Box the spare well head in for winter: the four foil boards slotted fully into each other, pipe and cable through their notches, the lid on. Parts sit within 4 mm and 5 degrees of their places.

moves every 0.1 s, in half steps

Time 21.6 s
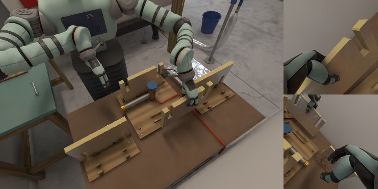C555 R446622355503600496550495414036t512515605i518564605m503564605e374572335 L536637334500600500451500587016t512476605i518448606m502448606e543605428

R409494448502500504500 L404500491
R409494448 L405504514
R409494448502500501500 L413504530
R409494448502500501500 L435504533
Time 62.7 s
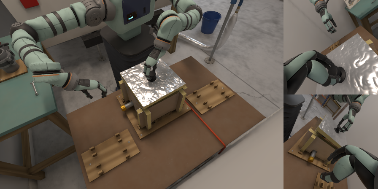C555 R443621337500600500598500519036t512515605i518564605m503564605e375577386 L501617361500600500561500579029t514480605i518438606m503438607e556595436

hold
L498496503
hold
R498496506 L498494503
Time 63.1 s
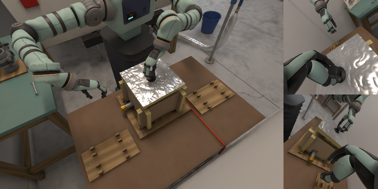C555 R443621337500600500598500519036t512515605i518564605m503564605e375577386 L501616361500600500561500579029t514480605i518438606m503438607e556595436

hold
hold
hold
L503506507497502498500
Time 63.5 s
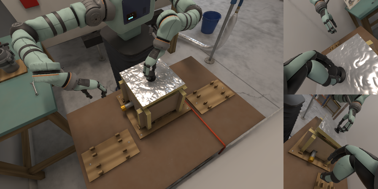C555 R443621337500600500598500519036t512515605i518564605m503564605e374577386 L501616361500600500561500579029t514480605i518438606m503438607e556595436

L504514508495504497500
L504518508494504498500
L501522506
L500522503
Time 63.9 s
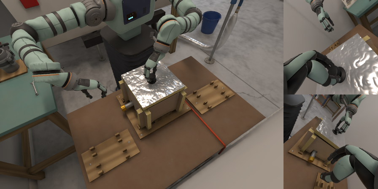C555 R443621337500600500598500519036t512515605i518564605m503564605e374577386 L501622362501600497563502578029t514480605i518438606m503438607e557599437

L500518503
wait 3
L500498503
Lt499498499i500504499m500504499
Lt500499500i500501500m500501500
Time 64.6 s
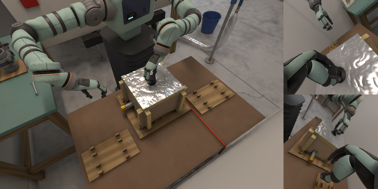C555 R443621337500600500598500519036t512515605i518564605m503564605e374577386 L501624361501600497563502578030t514481605i518438606m503438607e557601438

Lt500501500i500499500m500499500
Li500498500m500498500
Lt500501500i500497500m500497500
Lt500502500i500497500m500497500
Lt500505500i500495500m500495500
Lt500510500i500492499m501492499
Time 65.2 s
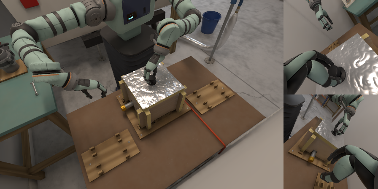C555 R443621337500600500598500519036t512515605i518564605m503564605e374577386 L501624361501600497563502578039t514485605i518433606m503433607e557601438

Lt499510499m501493498
Li500496499m501496498
Lm500499499
hold
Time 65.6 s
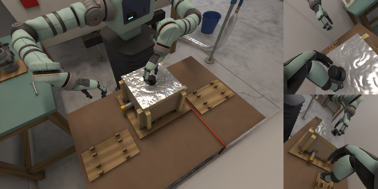C555 R443621337500600500598500519036t512515605i518564605m503564605e374577386 L501624361501600497563502578053t513493604i518428605m503428605e557601438

L499492504i500501500
L499474504
L503452507
L512436525
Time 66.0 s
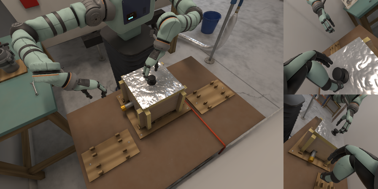C555 R443621337500600500598500519036t512515605i518564605m503564605e374577386 L501617362501600497563502578053t513493604i518429605m503428605e557598437

L523432548502500501500
L533446572
L542464590504500501500
L545474595
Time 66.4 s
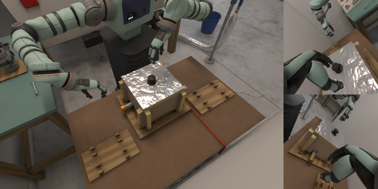C555 R443621337500600500598500519036t512515605i518564605m503564605e374577386 L509607379501600497563502578053t513493604i518429605m503428605e570593443

L543478591504500501500
L532482573e544498538
L520486551504502501500
L510492527
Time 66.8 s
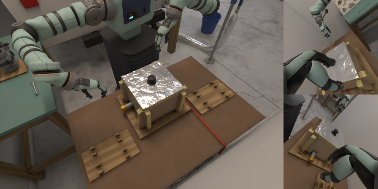C555 R443621337500600500598500519036t512515605i518564605m503564605e374577386 L515604392500600499563501578053t513493604i518429605m503428605e581593451

R499498502
hold
hold
hold
hold
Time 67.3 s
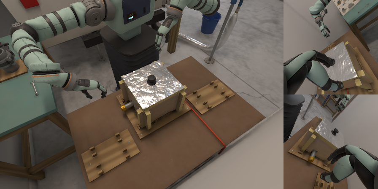C555 R443621337500600500598500519036t512515605i518564605m503564605e374577386 L515604392500600500563500577053t513493604i518429605m503428605e581592452

L502496504
L504496505
hold
hold
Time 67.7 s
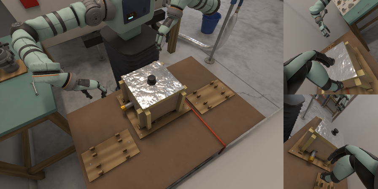C555 R443621337500600500598500519036t512515605i518564605m503564605e374577386 L516604393500600500563500577053t513493604i518429605m503428605e582592452

L500498503
hold
hold
hold
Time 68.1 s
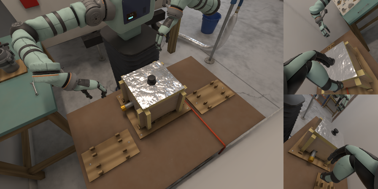C555 R443621337500600500598500519036t512515605i518564605m503564605e374577386 L516604393500600500563500577053t513493604i518429605m503428605e581592452

hold
hold
